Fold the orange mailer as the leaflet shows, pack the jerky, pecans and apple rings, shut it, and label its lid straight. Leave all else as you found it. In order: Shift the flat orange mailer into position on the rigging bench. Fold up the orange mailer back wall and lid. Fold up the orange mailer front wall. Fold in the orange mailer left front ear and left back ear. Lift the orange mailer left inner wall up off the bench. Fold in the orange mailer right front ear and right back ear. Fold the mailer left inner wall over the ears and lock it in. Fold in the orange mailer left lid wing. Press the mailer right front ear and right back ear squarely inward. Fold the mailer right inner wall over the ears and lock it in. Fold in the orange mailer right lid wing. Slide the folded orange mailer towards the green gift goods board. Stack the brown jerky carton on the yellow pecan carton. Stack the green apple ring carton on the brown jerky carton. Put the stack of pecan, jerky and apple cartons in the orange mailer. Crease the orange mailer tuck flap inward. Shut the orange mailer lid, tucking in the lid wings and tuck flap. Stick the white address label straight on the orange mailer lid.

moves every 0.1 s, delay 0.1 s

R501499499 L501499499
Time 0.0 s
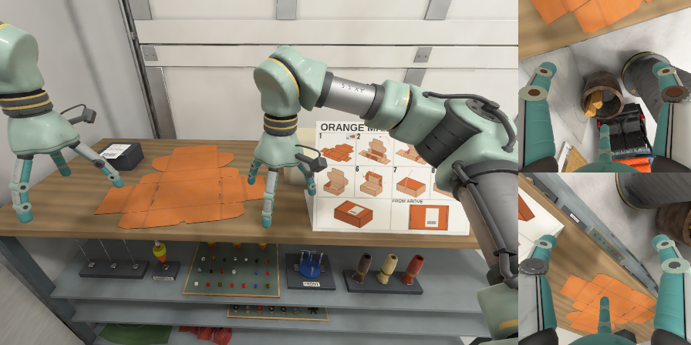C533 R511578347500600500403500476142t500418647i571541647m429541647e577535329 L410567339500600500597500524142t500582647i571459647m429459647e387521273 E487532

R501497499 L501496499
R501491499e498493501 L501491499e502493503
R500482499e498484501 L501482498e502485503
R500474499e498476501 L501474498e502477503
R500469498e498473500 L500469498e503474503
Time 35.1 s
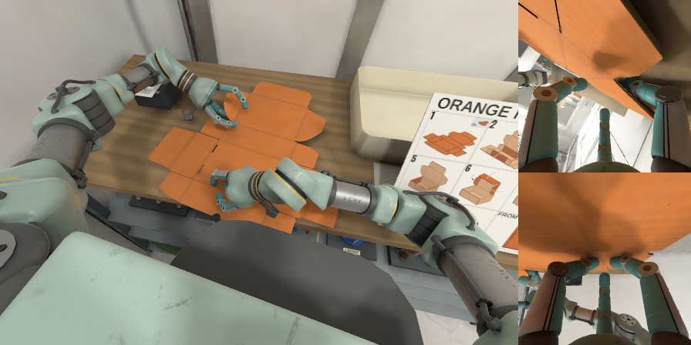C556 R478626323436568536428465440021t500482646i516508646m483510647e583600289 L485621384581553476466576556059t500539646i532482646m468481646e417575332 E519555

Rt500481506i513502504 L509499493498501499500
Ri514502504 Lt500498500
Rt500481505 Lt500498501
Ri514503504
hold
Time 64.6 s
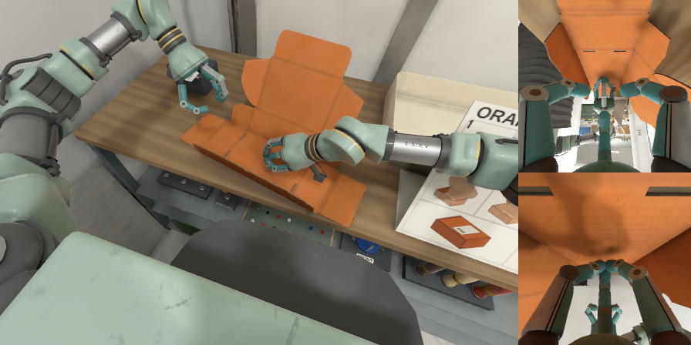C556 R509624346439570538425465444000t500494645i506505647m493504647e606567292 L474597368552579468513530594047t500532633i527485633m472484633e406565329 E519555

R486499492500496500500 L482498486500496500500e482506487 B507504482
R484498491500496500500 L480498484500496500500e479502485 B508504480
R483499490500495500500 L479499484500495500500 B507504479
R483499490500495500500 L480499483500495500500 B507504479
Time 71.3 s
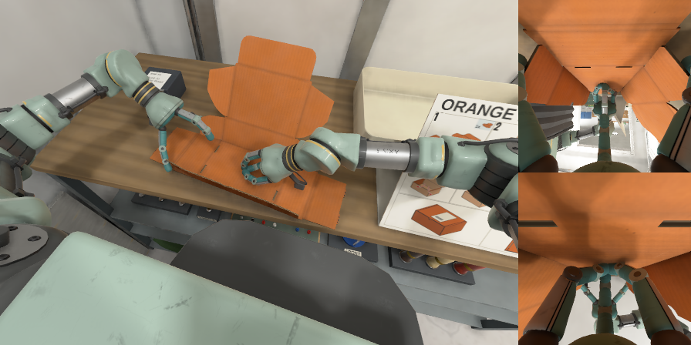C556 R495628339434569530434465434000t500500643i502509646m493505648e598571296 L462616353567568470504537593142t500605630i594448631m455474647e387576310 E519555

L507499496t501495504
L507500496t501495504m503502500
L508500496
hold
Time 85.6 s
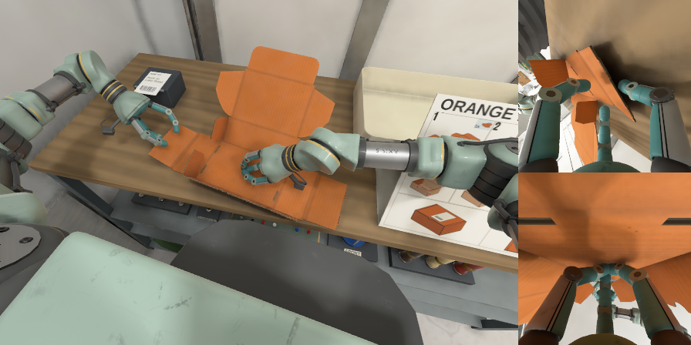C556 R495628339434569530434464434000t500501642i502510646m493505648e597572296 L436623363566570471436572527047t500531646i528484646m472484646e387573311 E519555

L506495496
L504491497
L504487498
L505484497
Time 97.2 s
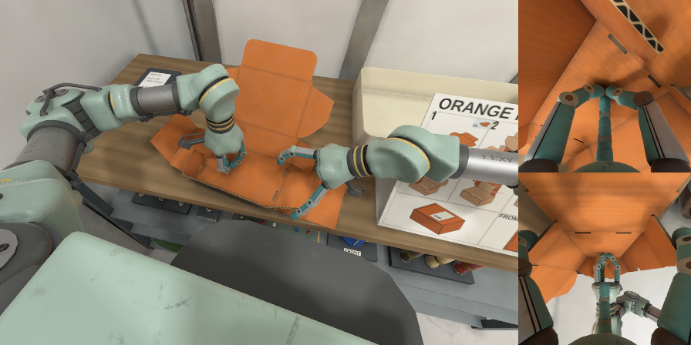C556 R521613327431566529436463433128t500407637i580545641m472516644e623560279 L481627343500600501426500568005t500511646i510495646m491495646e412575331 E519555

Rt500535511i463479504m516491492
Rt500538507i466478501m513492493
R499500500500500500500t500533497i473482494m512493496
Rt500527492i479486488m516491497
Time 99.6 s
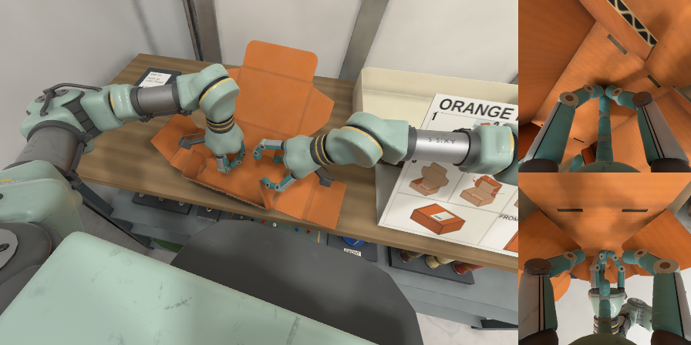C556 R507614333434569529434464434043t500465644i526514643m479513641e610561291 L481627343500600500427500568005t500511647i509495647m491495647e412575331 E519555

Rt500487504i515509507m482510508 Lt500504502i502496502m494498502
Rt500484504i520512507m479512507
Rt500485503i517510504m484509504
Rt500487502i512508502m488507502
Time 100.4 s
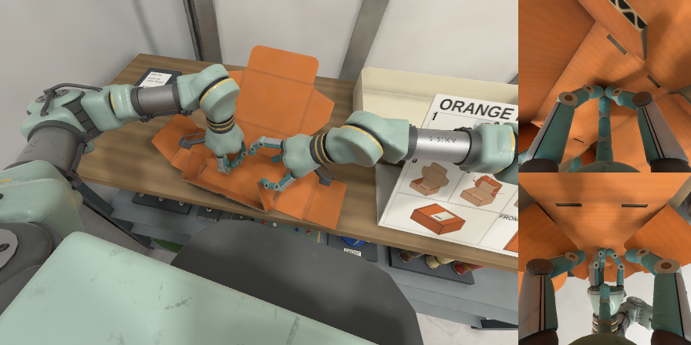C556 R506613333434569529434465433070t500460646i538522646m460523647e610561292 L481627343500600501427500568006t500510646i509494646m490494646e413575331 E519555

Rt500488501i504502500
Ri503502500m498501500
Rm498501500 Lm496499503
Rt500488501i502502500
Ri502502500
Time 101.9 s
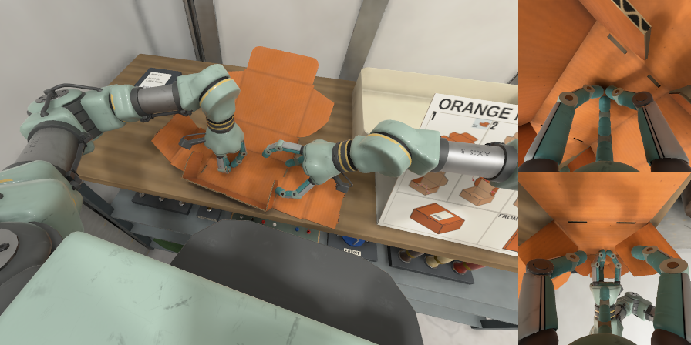C556 R517612329431565531436464433078t500462645i545526646m455526647e620562283 L481627344500600501426500568006t500511647i510495647m490495647e413575332 E519555

R519504493501499504500t500494500i499499500m501500500
Rt500496500i502501500m498501500
R502499497500500501500t500498500 Lt500506502
hold
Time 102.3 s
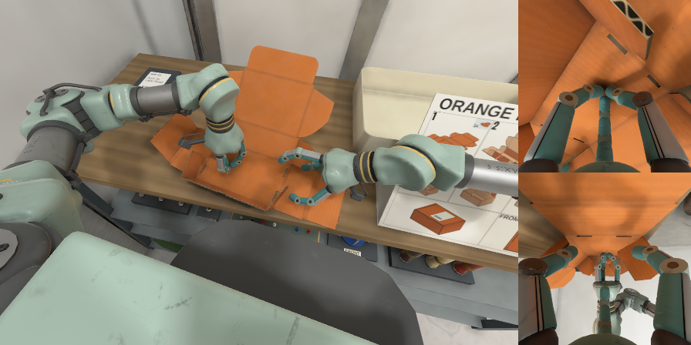C556 R524614326428562531438461432089t500447647i546526646m455526647e627563275 L481627343500600501426500568006t500511647i510495647m490495647e412575331 E519555

hold
Lm496498502
Li502495503
Li502494503m496497503
R499501502
Lt500505503
hold
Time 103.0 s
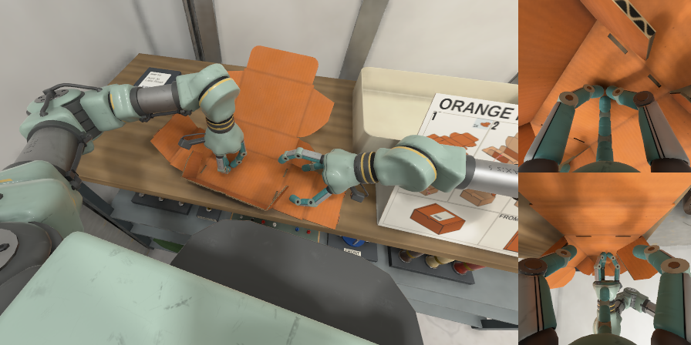C556 R524614326428561531438461433091t500446647i547527646m454527647e627564275 L481627343500600500426500568006t500512646i510495646m490495647e412575331 E519555

hold
Lt500505502
Lm496497502
hold
R501496498 Li502493502
R502493495 Li502493503
R505492494
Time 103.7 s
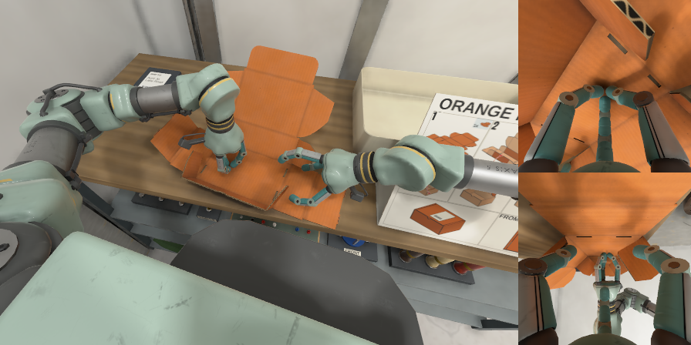C556 R524614326428562531438461433091t500446647i547527646m454527647e627563274 L481627343500600500426500568006t500511646i510495646m490495646e412575331 E519555

R507492493 Lt500505503m496497503
R510492494
R511493494
hold
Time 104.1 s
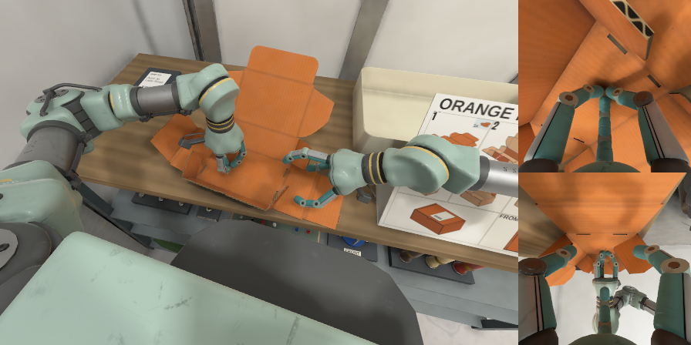C556 R527611323428562531437461433091t500446647i547527646m454527647e629562272 L481627343500600500426500568006t500511647i510495647m490495647e412575331 E519555

R503498498
hold
hold
hold
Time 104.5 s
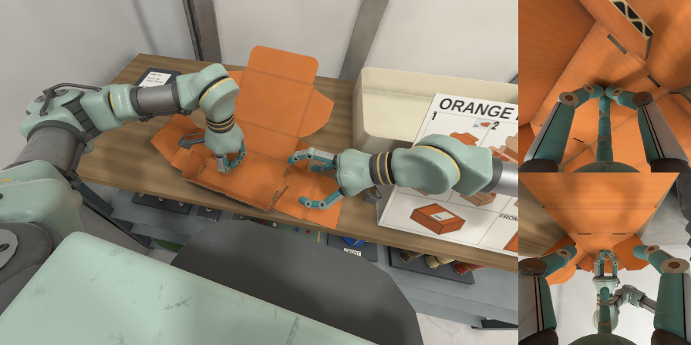C556 R529610323428562531438461433091t500446647i547527646m454527647e631561270 L481627343500600501426500568006t500511647i510495647m490494647e412575331 E519555

Rt500491500i507504500m492504500
Rt500483500i514508500m485508500
Rt500477500i520512500m479512500
Rt500475496i523513496m478513496 Lt500505502
Rt500475491i523513491m477513490
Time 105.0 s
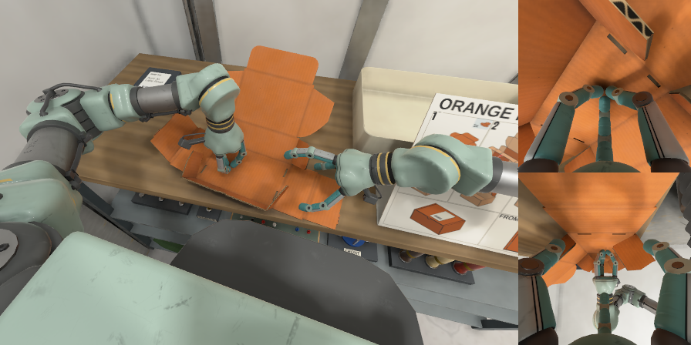C556 R529610323428562531437461433140t500421646i567539646m432539647e631561270 L481627343500600501426500568006t500511647i510495647m490494647e412575331 E519555

Rt500475486i524513486m477514486
Rt500478484i521512485m479513485
Rt500486489 Lm496496502
Rt500493493m493504494
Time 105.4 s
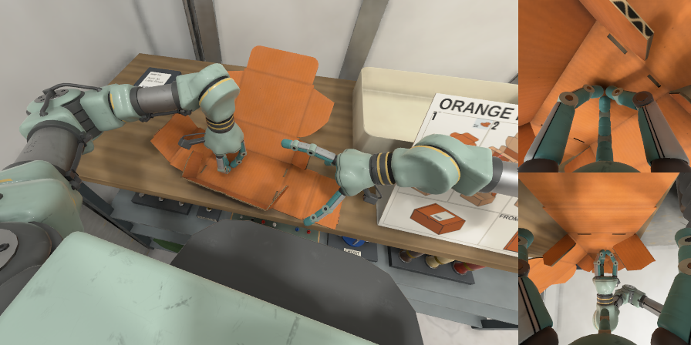C556 R529610323428562531438461433142t500395631i591552632m409553632e631561270 L481627343500600500426500568006t500511647i510495647m490495647e412575331 E519555

hold
R497502502
R491507506501500502500i501501499
R485512511501500503500e490512512 Li503493502
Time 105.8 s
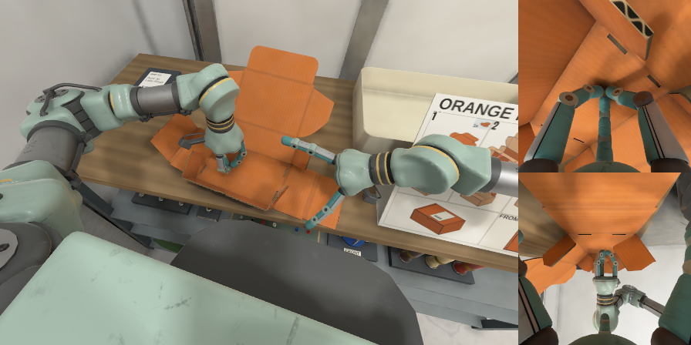C556 R528612323427561531438461432142t500391627i595555629m405555629e630562270 L481627343500600500426500568006t500511646i509495647m490494646e412575331 E519555

R483515513501500503500
R483515513501500503500
R483512511501500503500
R483508509502500503500 Li502493503
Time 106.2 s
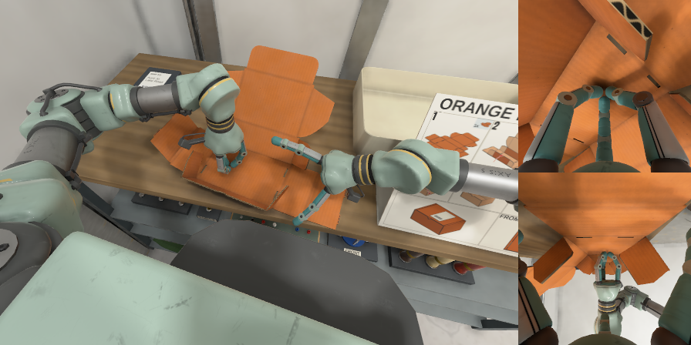C556 R522616327425558532440459432142t500391627i595555629m405555629e626566274 L481627343500600501426500568006t500510646i510494646m490494646e412575331 E519555

R484505507502500502500 Li502494503
R484504507502500502500 Lm496498503
R485504506501500502500
R485503506501500503500 Li502494504
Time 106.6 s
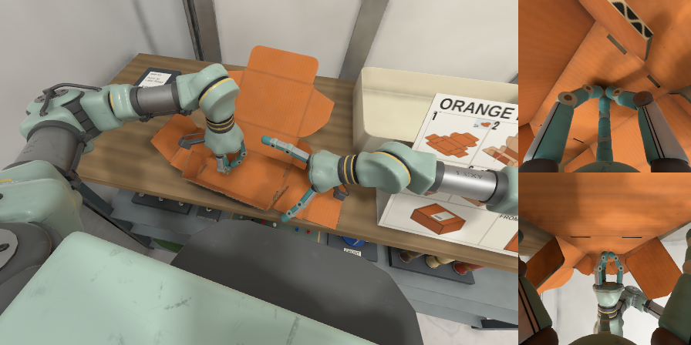C556 R516619330423555533441459431142t500391627i595555629m405555629e622572278 L481627343500600501426500568006t500510646i510494646m490494646e412575331 E519555

R487502506e491507507
R488500505e491504508
R489500504e492501508
R490500505
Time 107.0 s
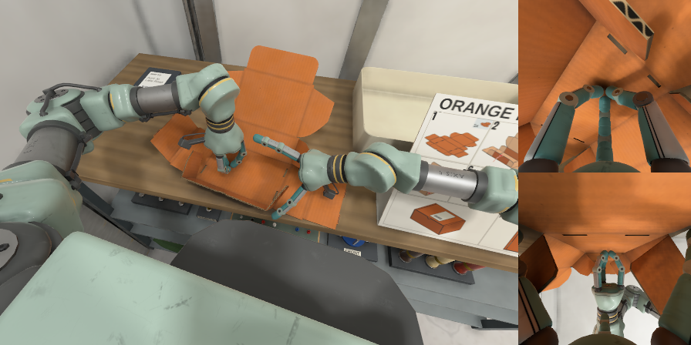C556 R511619332422553533442458430142t500391627i595555629m405555629e618575280 L481627343500600500427500568006t500511646i509495647m490495647e412575331 E519555

R489500505 Li503493503
R491499504
Lm497497503
hold
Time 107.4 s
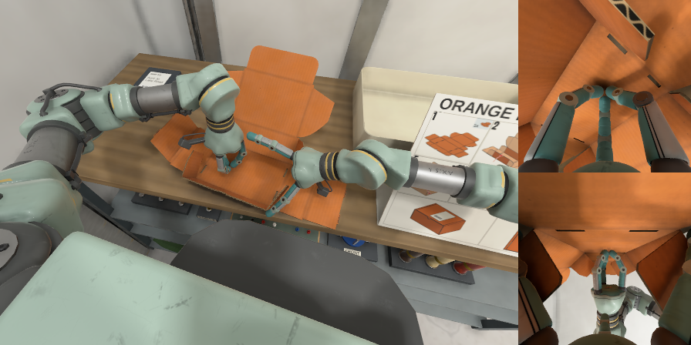C556 R508619334422553533442458430142t500391627i596555628m405555629e615576283 L481627343500600500426500568006t500511646i510495647m490495647e412575331 E519555

hold
R498499500 Lm496497503
R498496500
R498492500501500501500
R498489500501500502500 Lt500504502
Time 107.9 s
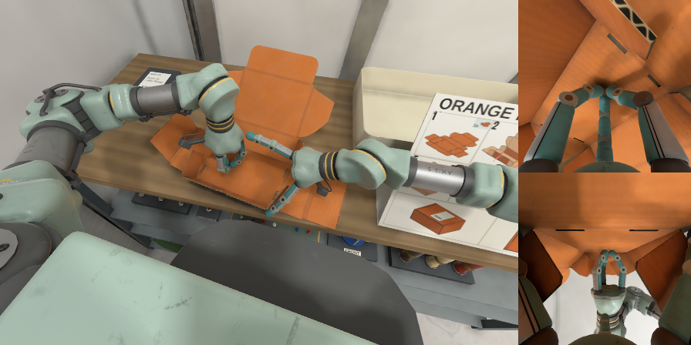C556 R508619334422553533442458431142t500391627i596555628m405555629e615576283 L481627343500600501426500568006t500511647i510495647m491495647e412575331 E519555

R498487500501500502500
R498487499501500502500 Li502492503
R498486499501500502500
R499487499501500502500 Lm495496503
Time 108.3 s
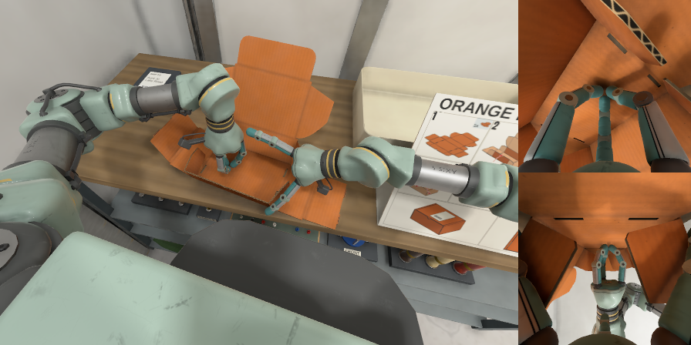C556 R508616334421551534443457430142t500391627i596555628m405555629e616575282 L481627343500600501426500568006t500511647i510495647m491495647e412575331 E519555

R499487500501500502500i498501501
R499487500501500502500 Lt500503502
R498488500e502493501
R498488499501500502500e502493501
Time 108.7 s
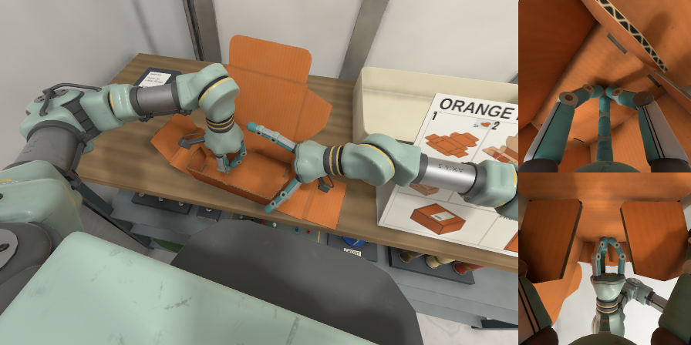C556 R508611333419548534444456430142t500391627i596555628m405555629e617574282 L481627343500600501426500568006t500511647i510495647m491494647e412575331 E519555

R499489499e502495500
Ri498501501e502498499
R499496500
hold
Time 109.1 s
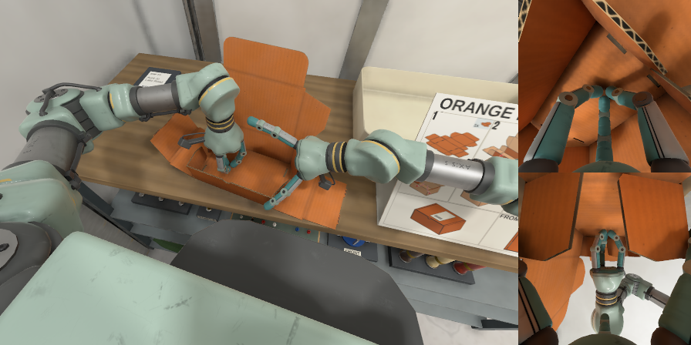C556 R507608333419547535445456429142t500391627i596556628m405555629e618573282 L481627343500600501426500568006t500511647i510494647m491494647e412575331 E519555

Li501493503
Ri499500501 Lm494497502
Rm504497503
R500501500500501501500i500499500m505497503
R501503499501501503500
R503505499501500503500m505497503
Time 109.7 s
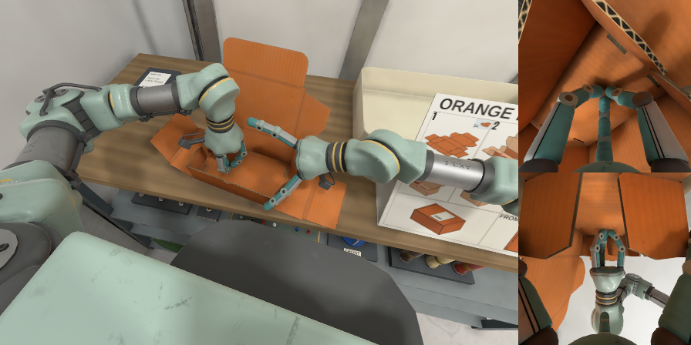C556 R507608333419547535445456429142t500391627i596556628m408553631e618573282 L481627343500600501427500568006t500511647i510494647m490494647e412575331 E519555

R503506499501500503500t500505504i495497505m505497505
R503505499501500503500
R502505498501501503500t500505504i494496505m504497503 Lt500504502m496498503
R501503499t500503502
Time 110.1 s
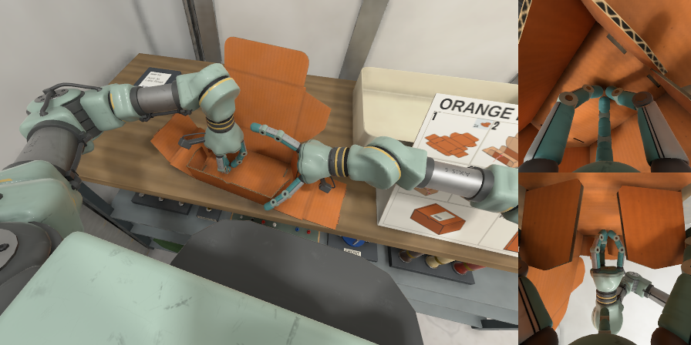C556 R509609333417543535446455429142t500393629i593554631m414550636e619576279 L481627343500600500427500568007t500511647i510494647m490494647e412575331 E519555

R500502500t500506504i493495505m507496503 Lm496499502
R500500501500500501500t500507505m507497503 Lt500504501
Rt500507505i494496504m506497503
Rt500507504i494495504m506497503 Lm497499502
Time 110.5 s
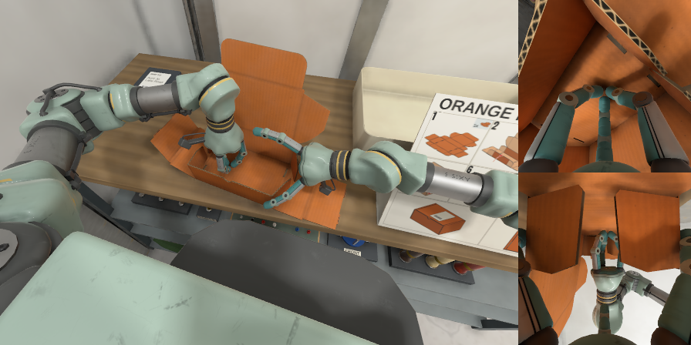C556 R509610332416541536447454429142t500397632i588551634m420546639e619577278 L481627343500600501427500568006t500511647i510495647m490494647e412575331 E519555

R498500500t500507504i493494505m506496503
Rt500508505i491494506m508496504
Rt500513508i486491508m512493506
Rt500513508i485491508m512493506
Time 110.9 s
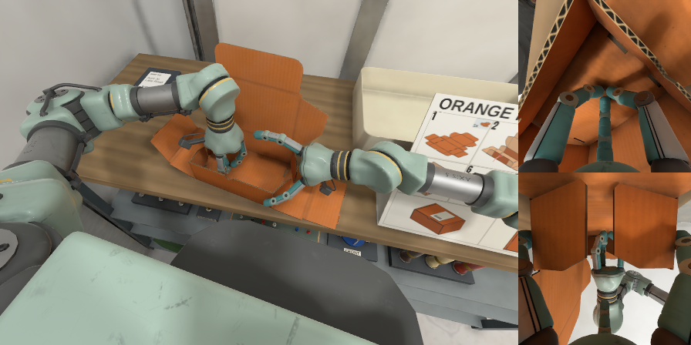C556 R509611332416541536447454429142t500404636i582547638m429541644e620577278 L481627343500600500427500568007t500512646i510495647m490495647e412575331 E519555

Rt500512507
Rt500507504i493494505m499501500 L499509499t500512501i510486502m489493502
Rt500505503i495494504m493504498 L498504500t500523501i520481501m480487501
Rt500503502i497495503m491505497 L498497501t500533500i530475500m469481500
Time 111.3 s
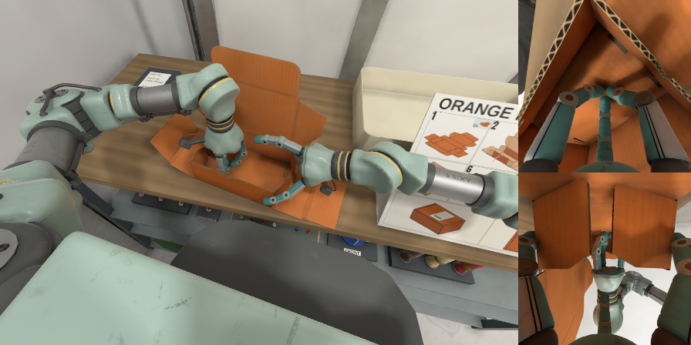C556 R510611333417541536446454429142t500406639i580548639m438536648e620577278 L481627343500600500427500568008t500513646i510495646m489494646e412575331 E519555

Ri497495503m492504497 L498490501t500541498i539474497m461477498
Rt500502502m494503498 L499478500500501500500t500531497i536477494m464479495
Ri497496503m495503498 L500461499t500509499i523486494m489494498
R500498497501500500500t500501501 L500449498t500496501i505502499m506504501
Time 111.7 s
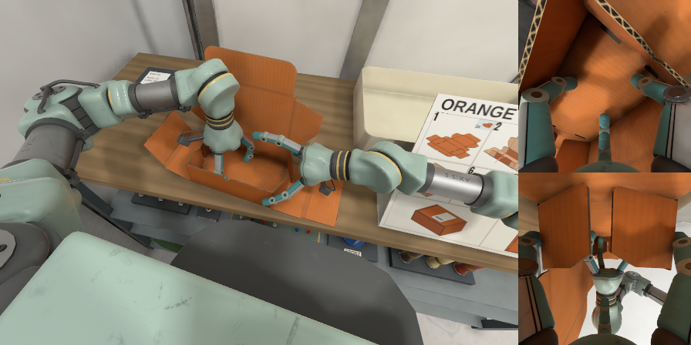C556 R509610332416541536447454429142t500406640i582548638m427542645e620577277 L481622343500600500427500568104t500558644i550464644m448470644e413570331 E519555

Rt500503502i496497503m499500500 L500445498t500478500i474522500m529517499
Rt500494496i505504496m489506492 L500446499t500468495i456532493m540524490
Rt500492493i508505493m488507490 L500447499t500499501i498504503m500500501
Rm490506492 L494453501498498498500t500507502i505498503m491495503
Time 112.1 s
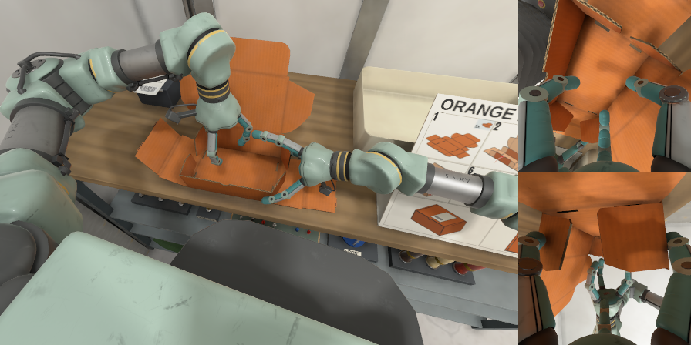C556 R509610332416541536447455428142t500407640i580546640m424544643e620577277 L481605343500600500427500568054t500537644i532481643m472484643e413561333 E519555

Rt500497498i504502497 L483461503497496496500t500514503i515491505m482489505
Rt500499500 L470473507494493492500t500506501i507496501m491494501
L458484510492491488500
L450491513491489486500t500502500
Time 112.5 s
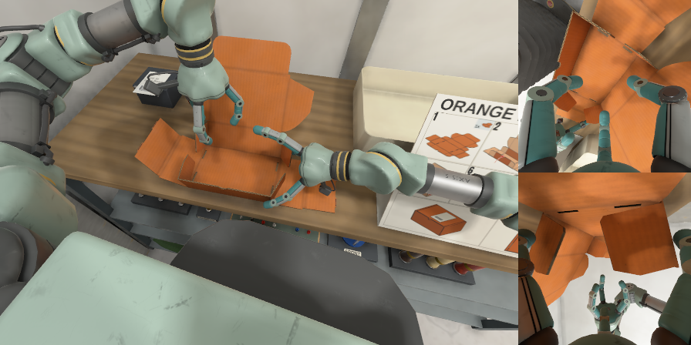C556 R509610332416541536447454428142t500399635i587550635m414550635e619578277 L473589345507600495424509564076t500547647i540477647m461477646e403554328 E519555

R499499499 L447494514491489485500i501500500
L447495514490489485500
L448495514490488485500
L449497514491489486500
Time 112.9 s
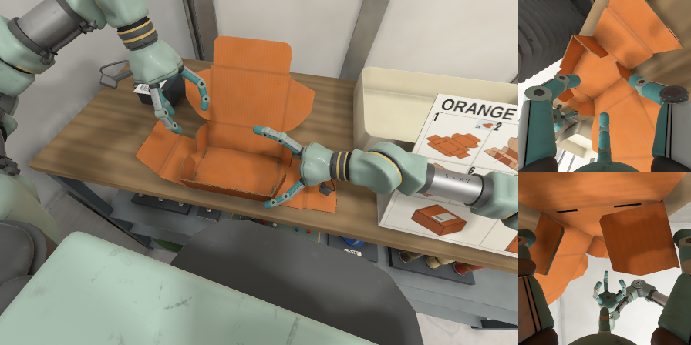C556 R509610332416541536447455428142t500399635i587550635m414550635e620577277 L455587350528595485419532550079t500548647i542476647m459476646e386556314 E519555

L451501514492490487500
L455511516493492489500
L460522519494495490500
L465532521495497492500
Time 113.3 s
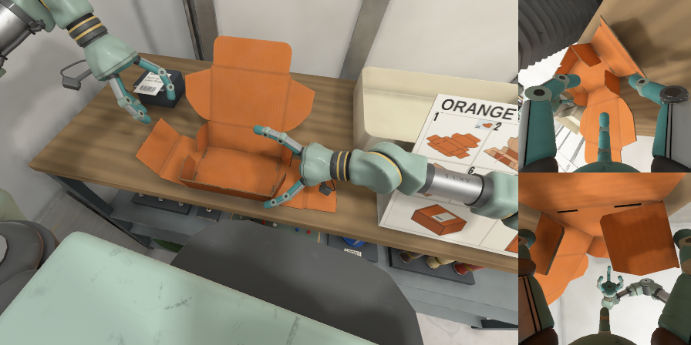C556 R509610332416541536447455428142t500399635i587550635m414550635e620577277 L437589356546587480421550535079t500548647i542476647m459476646e380556306 E519555

L469538521496499493500
L479540516498500495500
L492540509499500496500
L504538503499500497500
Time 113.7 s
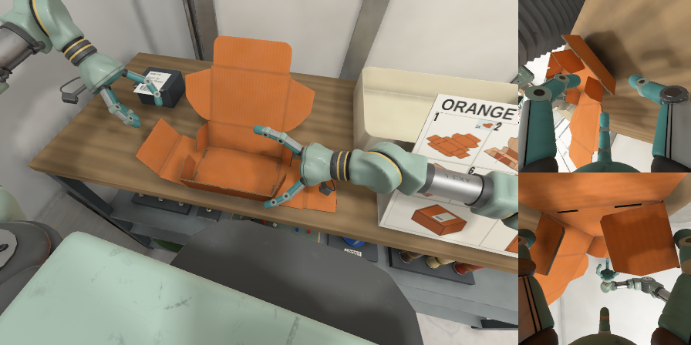C556 R509610332416541536447455428142t500399635i587550635m414550635e620577277 L427604363554581476426559532079t500548647i542476647m459476646e382561308 E519555

L510536499
L510528498500500499500
L507516498
hold
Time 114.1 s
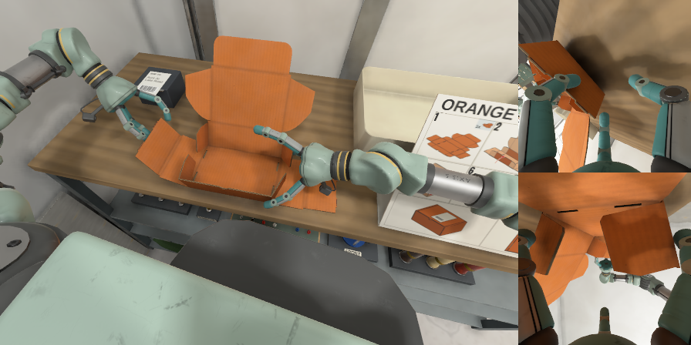C556 R509610332416541536447455428142t500399635i587550635m414550635e620577277 L429616364556579475427561531079t500548647i542476647m459476646e383565308 E519555

hold
hold
L500498499
hold
R505498496t500510507i493496505m508496506 L494490494500497500500t500492500i493504500m507505500
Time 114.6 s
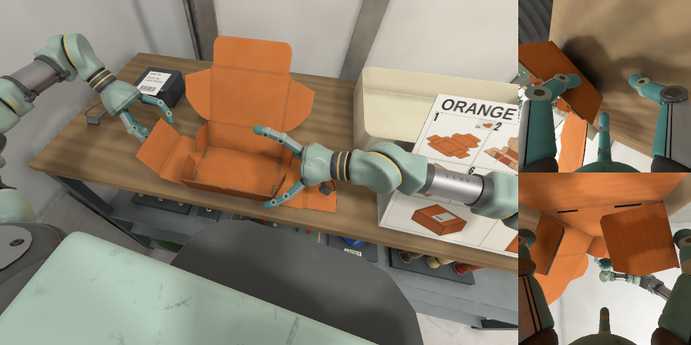C556 R509610332416541536447455428142t500399635i587550635m414550635e620577277 L430617364556579476427561531079t500548647i542476647m459476646e383566309 E519555

R515498491t500514510i490494508m511494509 L482476486500491501500t500488500i490506500m510506500
R523498490499500498500t500513508i489494508m511494508e515480491 L473462479501487502500t500488500i490506500m510506500
R523499493498500495500t500511506i490494507m510494507e513472496 L473456475501486503500t500488500i489506500m510506500
R520500499496500491500t500509503i491495505m511494504e505468505 L487456474501489504500t500488500i489506500m510506500
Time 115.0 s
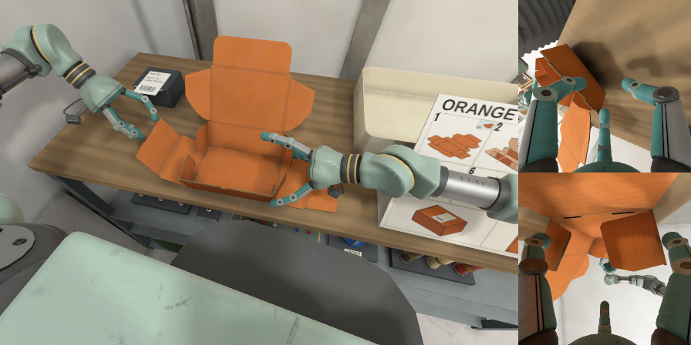C556 R516610330417543536446455429142t500415645i576544643m425543644e625572274 L422606358557581484422559521053t500534647i531482647m470482646e374558298 E519555

R516503504495500488500i491495504m510494503 L507457475501493506500t500488500i489506500m510506500
R515504508494500486500t500505501i492496502m509494501 L525459476502498507500t500487500i489506500m510506500
R514504509493500485500t500504500i488493501m510494500 L535463476502501508500t500487500i489506500m510506500
R512502506494500488500t500505500i489494500m510494500 L540470478503503509500t500489500i489506500m510506500
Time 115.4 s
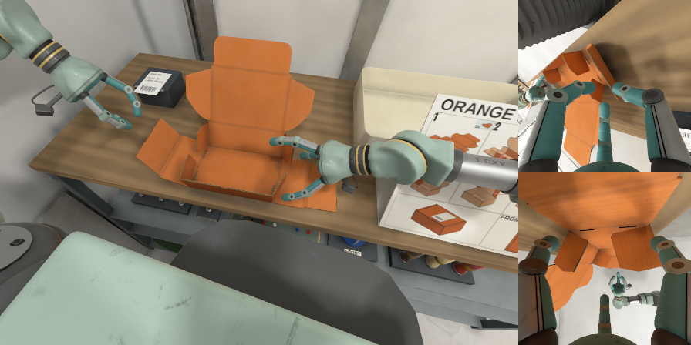C556 R521612332424557533440459432136t500422647i566539647m436536647e625564276 L426593351552585489417553518027t500520647i519489647m480489647e371552292 E519555

R507500502497500493500t500509500i490494500m510495500 L544480482504506511500t500494500i495503500m509505500
R502500499t500509500i490494500m504498500 L548490486505509513500t500497500i495503500m505503500
Rt500509500i496497500m504498500 L552498490506510515500t500497498i496502498m503502498
Rt500508500i496498500m504498500 L553502492506511516500t500499500i497502500m502501500
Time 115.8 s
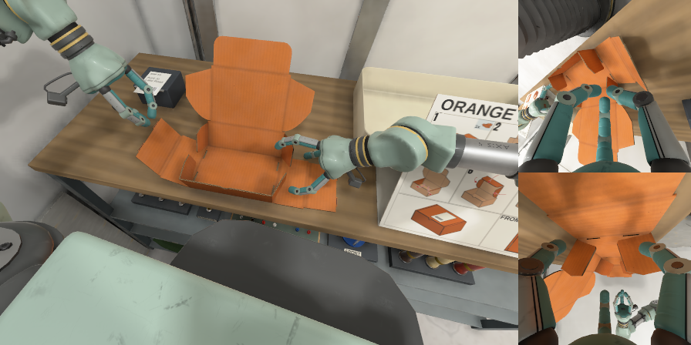C556 R524613333430564530436462433111t500433647i553531647m446531647e623558279 L442587345537592490412539527009t500512647i511493647m489494647e374554298 E519555

Rt500508500i498499500 L554503492507511516500i499501500
Rt500504501i489494500m510494500 L553503491507512516500
Rt500499500i499499500m501499500 L553503491507512516500
Rt500501500i499500500m500499500 L549506492506511515500
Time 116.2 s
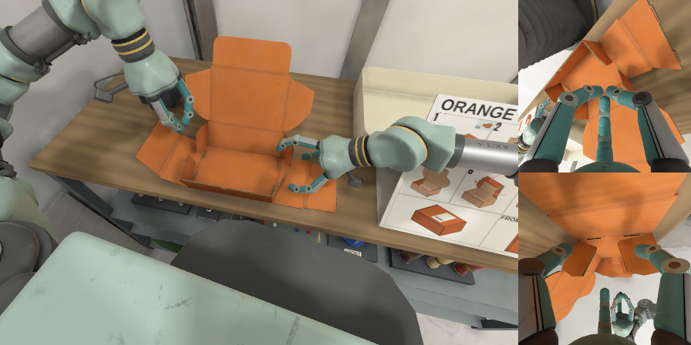C556 R524613333430564530436462433096t500440647i547527647m453527647e623558279 L461589342516599495411516543006t500511647i510495647m490495647e389557317 E519555

Rt500502499i504502500m496502500 L541512493505509512500
L529522494503506508500
L515532496502503504500
L506540498501501502500
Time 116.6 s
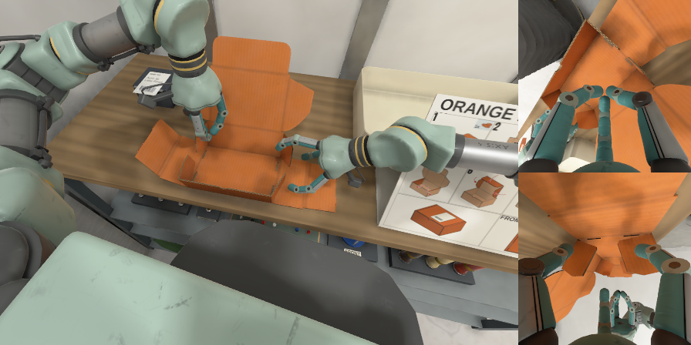C556 R523613333430564530436461433099t500442647i550529647m450528647e622558279 L474595340501600499415501552006t500511647i510495647m491495647e406556330 E519555

L501543499
L500544499
L500544499
L500535498
